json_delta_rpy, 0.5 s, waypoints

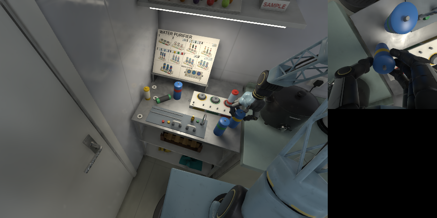R 605 -90 943, 3 6 -100, 50 86 7, 51, tips 0 -35 176, 30 27 176, 0 40 179, -30 27 176. Base. Camera 11 222 1674, 57 15 -81, 25 -97 0

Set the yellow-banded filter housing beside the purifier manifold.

{"arm": {"position": {"x": 3.7, "y": 1.2, "z": -11.8}, "rotation": {"roll": -1.1, "pitch": 0.2, "yaw": 0.4}, "grip": 0.24, "thumb": {"thumb_x": 0.0, "thumb_y": 12.0, "thumb_z": -3.0}, "index": {"index_x": 0.0, "index_y": -0.2, "index_z": -0.3}, "middle": {"middle_x": 0.0, "middle_y": -18.0, "middle_z": -4.0}, "ring": {"ring_x": 0.0, "ring_y": -1.3, "ring_z": -0.7}}, "base": {"forward": 0.2, "left": 0.0, "turn_left": 0.0}}
